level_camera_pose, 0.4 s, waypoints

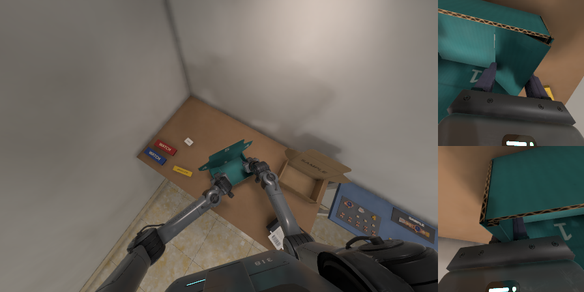R 174 946 253, -21 89 41, -88 1 -47, 14. L -5 909 148, -12 94 33, -88 5 -47, 60. Base. Camera 969, 0 93 36, 100 0 0
R544737313479589541412501453014 L499727287488594533412505453060 B500500500

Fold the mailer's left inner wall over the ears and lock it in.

R543739312478588541412500452012 L494733285478589541412500452020
